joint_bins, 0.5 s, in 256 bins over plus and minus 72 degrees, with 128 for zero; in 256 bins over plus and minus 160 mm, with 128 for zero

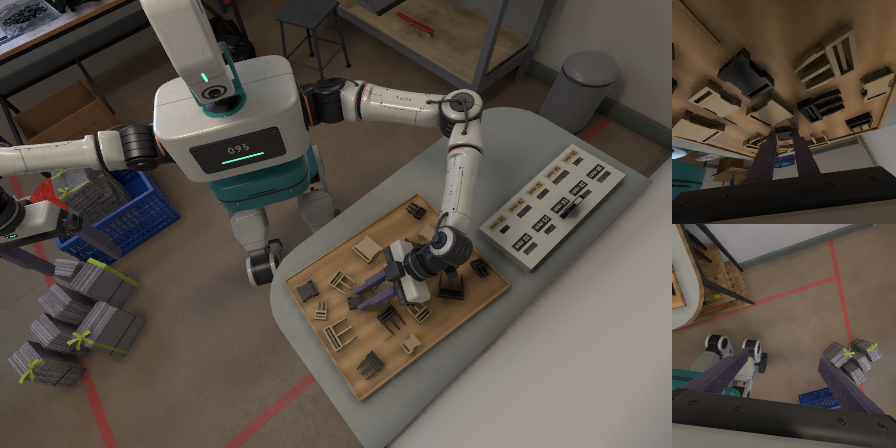R joints 154 66 -116 106 -56 115 -138, 330 -350 232, 0 0 -100, 0 -100 0, 128. L joints 101 58 -108 88 -41 65 104, 495 190 30, -2 -69 -72, 100 -3 0, 27. Torso joints 175. Base. Camera 746 157 833, -50 2 -87, 23 97 -11

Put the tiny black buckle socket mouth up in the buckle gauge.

128 128 128 128 128 128 128 255 131 128 129 128 128 131 131 0 128 128 128 128
